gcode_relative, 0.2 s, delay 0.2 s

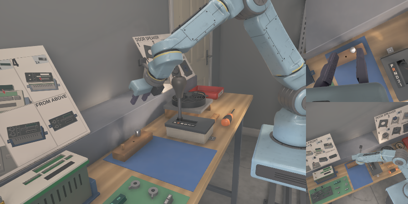R 532 343 162, 60 -14 -79, -25 -97 -2, 39. Base. Camera 119 919 379, 52 -80 -31, -85 -52 -7

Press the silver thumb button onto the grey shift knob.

G91 G1 X2.1 Y3.5 Z-26.6 A-1.8 B-6.2 C4.9 S39.1
